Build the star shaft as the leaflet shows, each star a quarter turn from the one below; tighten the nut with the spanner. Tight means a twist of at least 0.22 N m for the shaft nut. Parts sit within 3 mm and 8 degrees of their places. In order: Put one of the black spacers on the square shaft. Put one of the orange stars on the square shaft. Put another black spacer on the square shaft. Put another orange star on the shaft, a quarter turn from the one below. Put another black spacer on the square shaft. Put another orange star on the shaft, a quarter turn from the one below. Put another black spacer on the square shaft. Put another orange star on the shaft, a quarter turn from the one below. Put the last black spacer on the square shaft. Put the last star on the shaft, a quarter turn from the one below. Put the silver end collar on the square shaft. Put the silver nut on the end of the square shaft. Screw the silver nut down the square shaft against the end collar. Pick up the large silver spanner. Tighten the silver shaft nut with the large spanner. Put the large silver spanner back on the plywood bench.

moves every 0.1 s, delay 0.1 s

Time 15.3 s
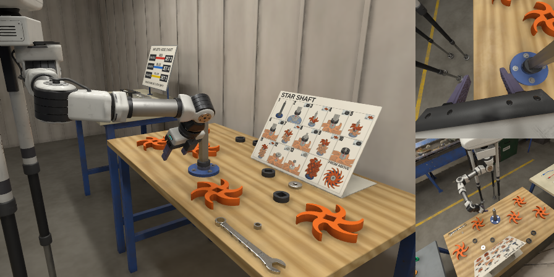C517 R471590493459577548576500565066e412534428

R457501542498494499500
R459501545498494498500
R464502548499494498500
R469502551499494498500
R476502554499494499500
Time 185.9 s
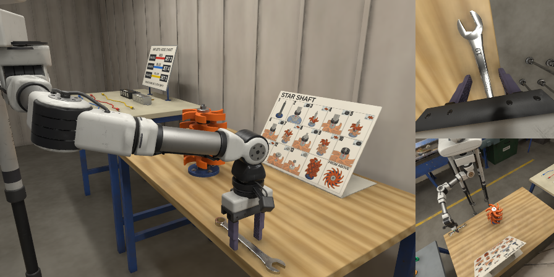C517 R523612405500600500415500447060e438534379

R493463502
R486460504
R478458507
R472459509
R469459511e477481487
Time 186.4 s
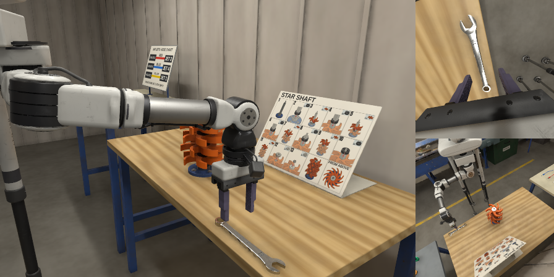C517 R516594407500600500415500447060e433524376

R469463510e478482489
R474470509
R483480506
R492490503
hold
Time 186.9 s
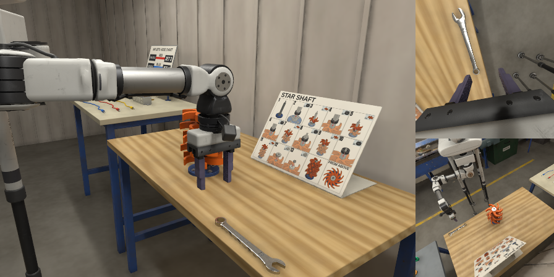C517 R504579412500600500415500447060e423515371

hold
hold
hold
hold
hold
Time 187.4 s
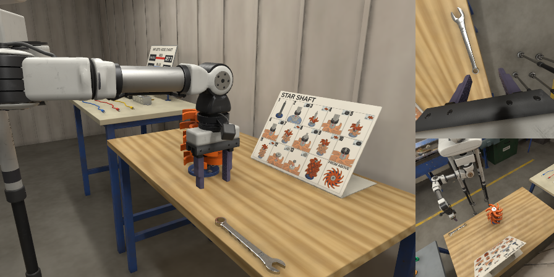C517 R504579411500600500415500447060e423515371

hold
hold
hold
